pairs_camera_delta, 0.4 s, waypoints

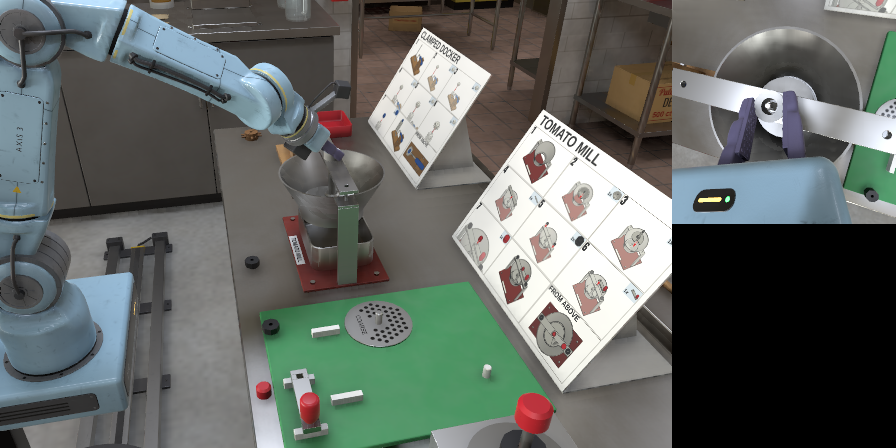R -2 -127 1047, 59 36 72, 58 43 -69, 27. Base. Camera 660, 0 -85 -53

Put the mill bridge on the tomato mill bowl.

position x=-1 y=+8 z=+5 rotation rx=+0.1 ry=+0.0 rz=+0.0 grip=-10
